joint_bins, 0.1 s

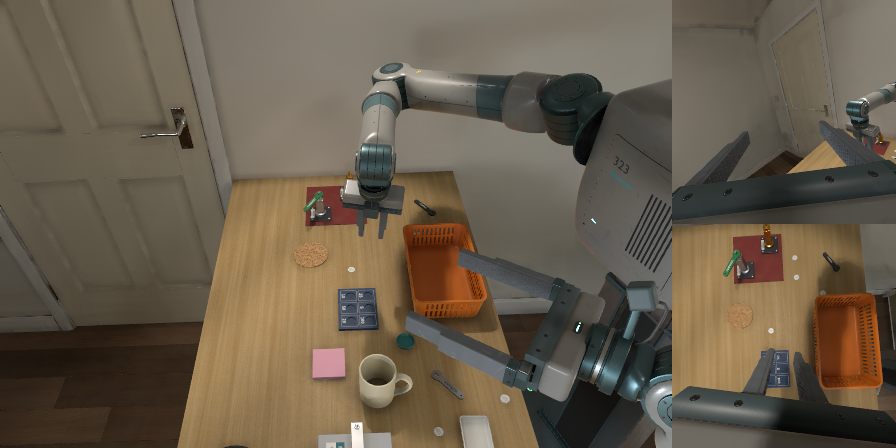R joints 62 65 -69 130 76 -109 4, 425 -396 218, -9 -24 -97, -85 53 -6, 36. L joints 46 35 -15 138 -112 62 10, 548 75 573, 54 -84 -7, -84 -53 -11, 128. Torso joints 825. Base. Camera 807 411 1060, -25 -69 -67, -93 37 -4

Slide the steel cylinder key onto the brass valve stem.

140 118 111 132 129 133 138 71 128 128 128 128 128 128 128 255 128 128 128 128
